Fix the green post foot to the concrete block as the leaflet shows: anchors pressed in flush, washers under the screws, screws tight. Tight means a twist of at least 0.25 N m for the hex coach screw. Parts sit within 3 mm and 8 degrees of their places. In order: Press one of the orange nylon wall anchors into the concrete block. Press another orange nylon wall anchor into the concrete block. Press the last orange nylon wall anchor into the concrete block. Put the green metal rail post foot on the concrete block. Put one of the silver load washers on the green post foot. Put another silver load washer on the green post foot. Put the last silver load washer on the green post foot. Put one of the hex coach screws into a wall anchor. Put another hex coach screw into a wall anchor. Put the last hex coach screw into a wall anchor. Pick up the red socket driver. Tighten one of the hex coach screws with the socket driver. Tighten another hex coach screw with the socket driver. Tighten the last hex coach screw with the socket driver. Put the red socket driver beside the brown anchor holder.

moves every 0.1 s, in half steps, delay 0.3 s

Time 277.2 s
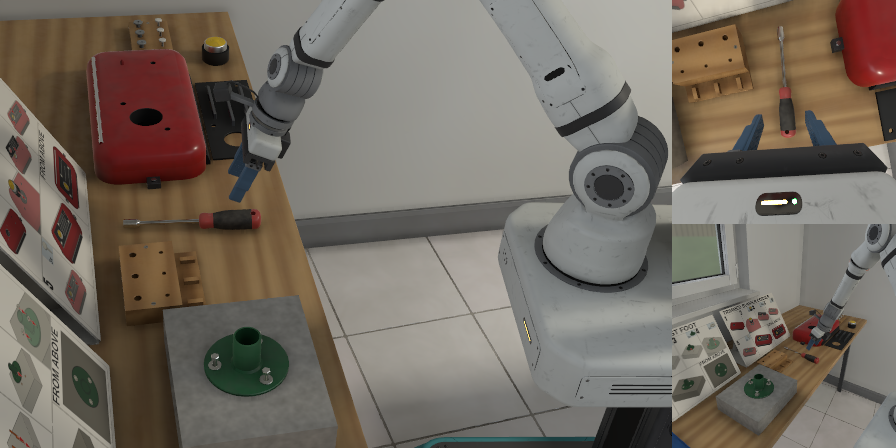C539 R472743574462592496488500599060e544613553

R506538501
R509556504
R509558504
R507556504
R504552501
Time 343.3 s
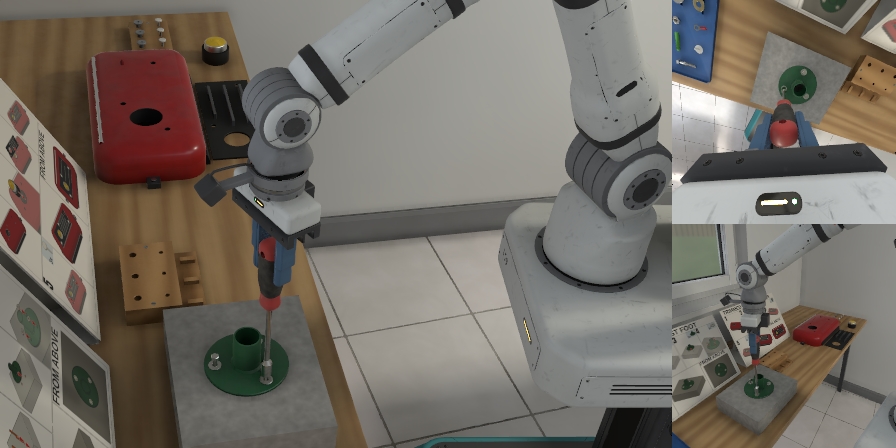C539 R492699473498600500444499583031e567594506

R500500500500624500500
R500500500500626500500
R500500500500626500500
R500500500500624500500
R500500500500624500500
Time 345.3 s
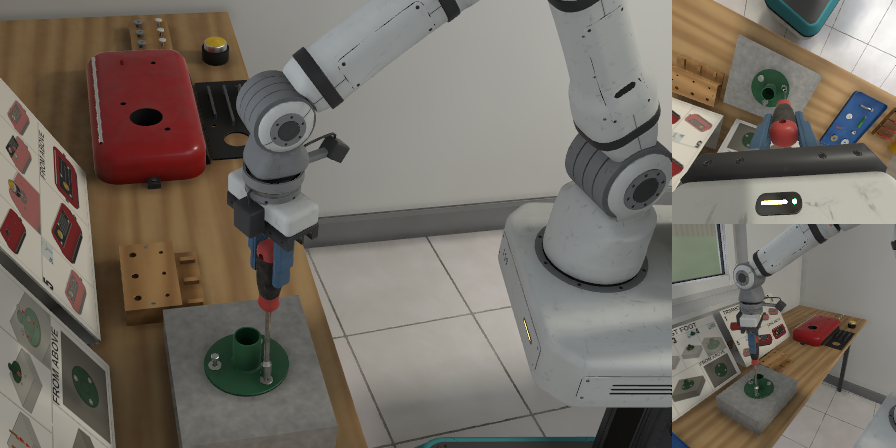C539 R491699472500600501570501429031e566595505

R502498498500380500500
R502500498500376500500
R504498501502374500500
R502498502502374500500
R502498502500374500500
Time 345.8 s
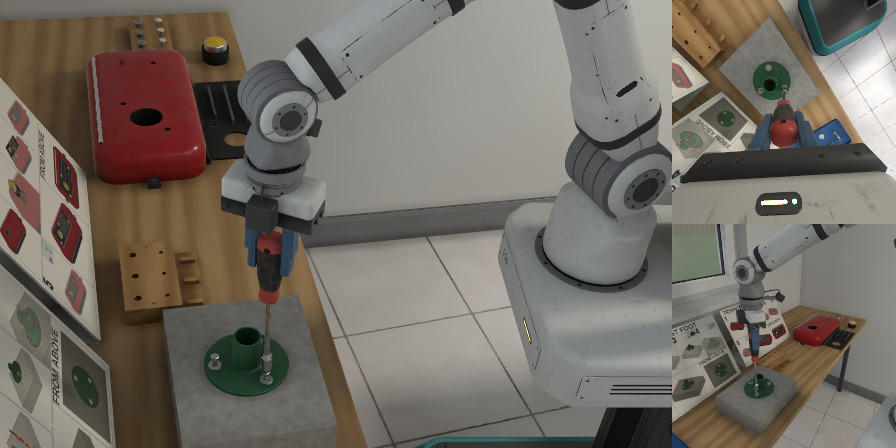C539 R491696472500600501595501469031e568594506

R502500502500374500500
R502500502500374500500
R502498500500374500500
R502498502500374500500
R500498502502374500500
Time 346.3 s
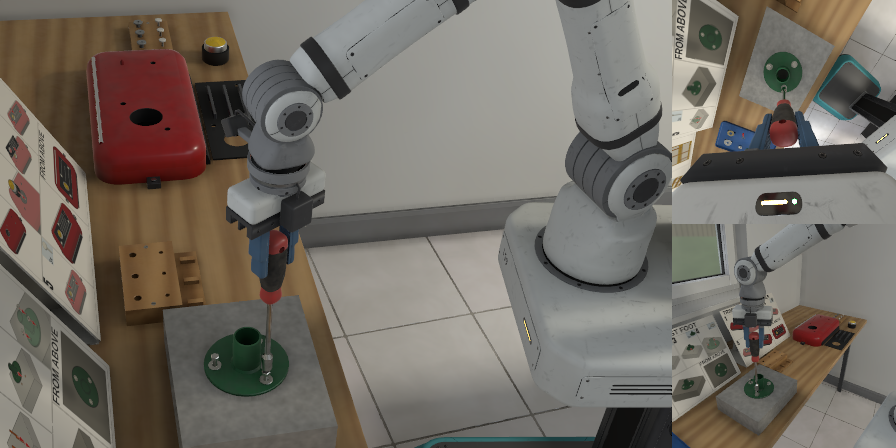C539 R492696472498600501563501577031e569594506

R500500502502376500500
R500500500502374500500
R500500502500374500500
R500498502500374500500
R498498502500374500500
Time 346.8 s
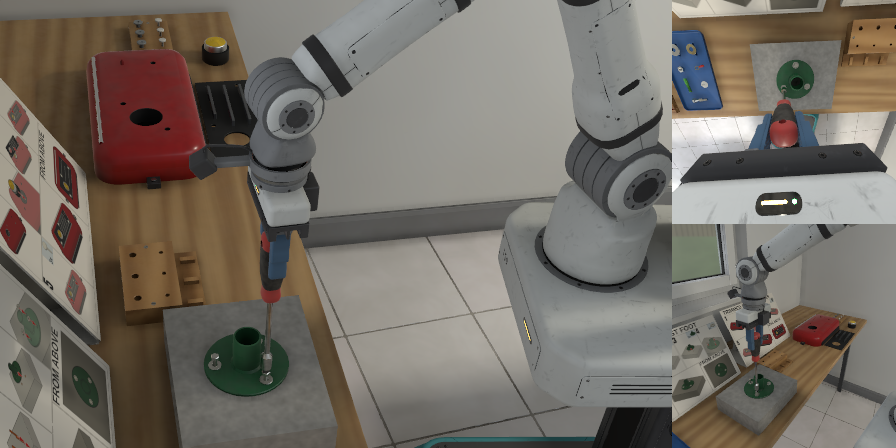C539 R492696473498600500460499592031e569594506

R498498502502374500500
R498498502502374500500
R498498500502374500500
R498500498500374500500
R498500498500374500500
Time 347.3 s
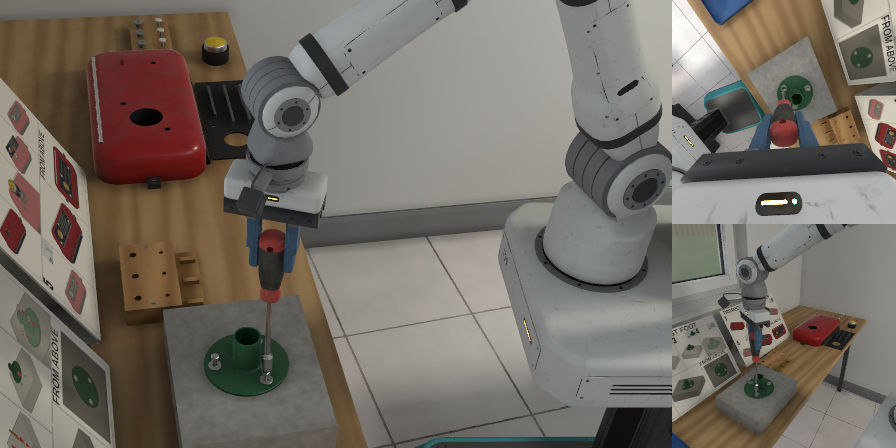C539 R491696473499600499402499517031e568594507

R498502500500374500500
R500504500500382500500
R500512498500424500500
R500518498
R500514500500506500500
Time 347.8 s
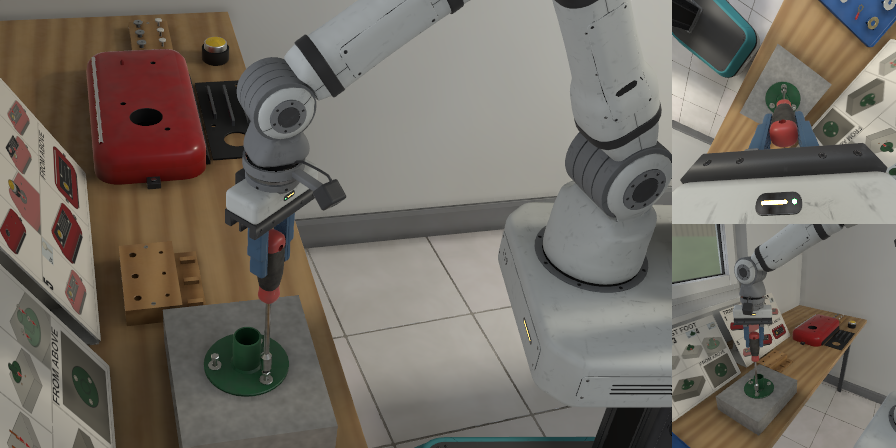C539 R491696473500600500449500414031e567594506

R500506502500528500500
R502500502500564500500
R502500502500600502500
R502500502500624500500
R502500502500632500500
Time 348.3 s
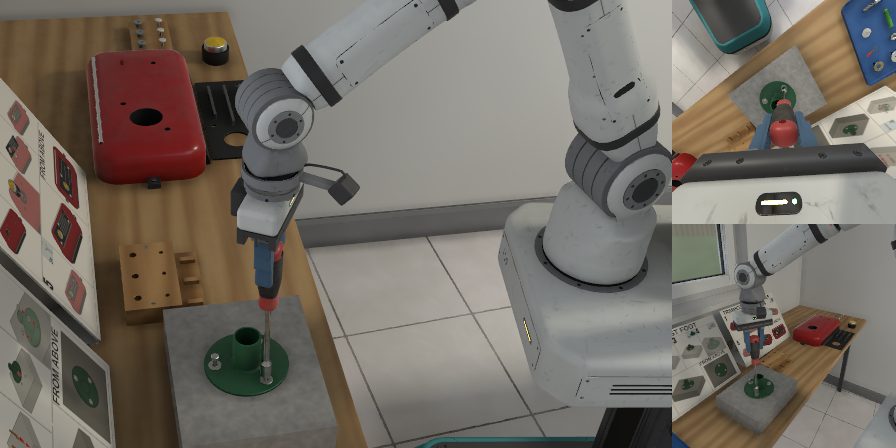C539 R491699473500600500472500404031e566595506

R502500502500634500500
R502500502500632500500
R502500502500632500500
R502500502500632500500
R504500501500632500500
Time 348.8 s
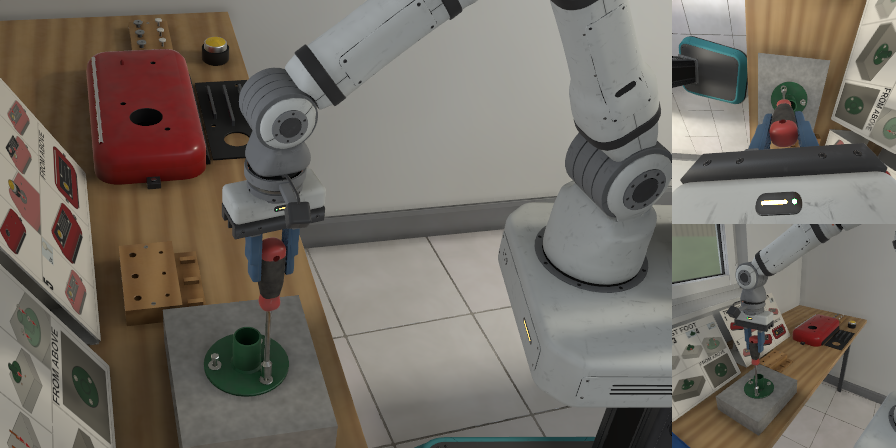C539 R491699473499600499405499469031e567595506

R504500501500632502500
R502500500500632500500
R502500500500634500500
R502500498500634500500
R502500498500632502500
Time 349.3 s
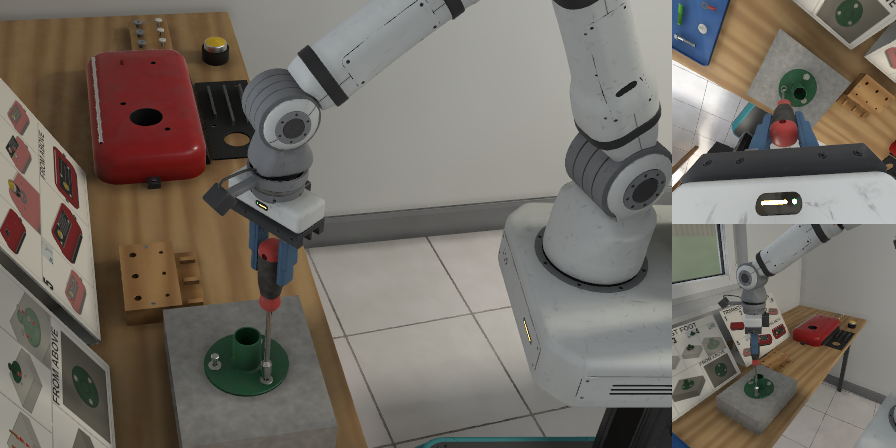C539 R491699473499600499422499562031e567594506

R502500498500632500500
R500500498500632500500
R500500498500632500500
R500500500500632500500
R500500500500632500500
